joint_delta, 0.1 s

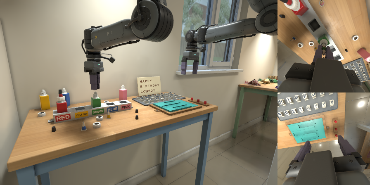R joints -38 -1 2 131 -2 -93 0, 219 -250 205, 0 0 -100, 0 -100 0, 94. L joints -14 -5 19 106 -31 -91 57, 330 302 140, 0 0 -100, 71 -71 0, 16. Torso joints 717. Base. Camera -357 476 269, 83 -51 -22, -52 -85 2

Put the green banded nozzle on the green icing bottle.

L505502503493498502494495 B500500500
